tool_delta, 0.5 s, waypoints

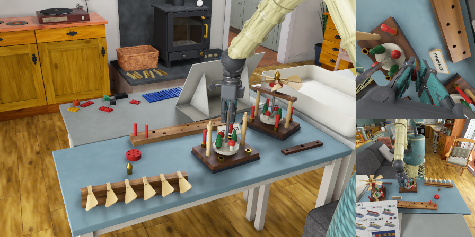R 197 584 1170, 0 100 0, 35 0 94, 11. Base. Camera 705, 1 45 89, 100 -1 0

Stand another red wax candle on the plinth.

R501500506500500500489 B500500500
